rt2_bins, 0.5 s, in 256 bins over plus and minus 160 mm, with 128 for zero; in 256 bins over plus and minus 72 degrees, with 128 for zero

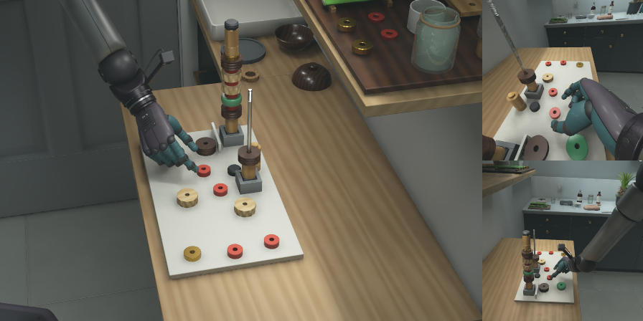R 529 168 58, 63 14 -77, 22 -97 0, 34, tips 15 13 124, 15 80 125, 7 44 74, -10 40 66, -21 39 59. Base. Camera 815 -1091 1061, -12 78 -62, 99 15 1

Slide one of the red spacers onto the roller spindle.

0 131 129 123 128 128 128 169 128 131 128 128 126 128 128 128 128 128 128 128 128 128 128 128 128 128
